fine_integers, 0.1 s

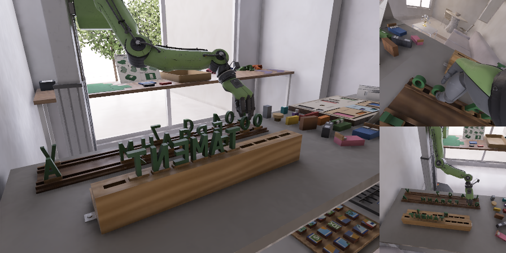R 506 -531 77, 17 3 -99, 17 -98 0, 15, tips 15 26 124, 15 68 125, 6 44 74, -10 40 66. Base. Camera 49 -1249 321, 30 90 -32, 94 -33 -3
50636,-53137,7741,-31017,-2720,-2692,1462,1501,2617,12445,1483,6761,12540,643,4397,7401,-1000,4013,6595,0,0,0

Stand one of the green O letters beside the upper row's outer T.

50592,-53114,7457,-31017,-2736,-2696,1439,1513,2601,12448,1467,6771,12537,630,4399,7354,-999,4013,6604,5,-1,2
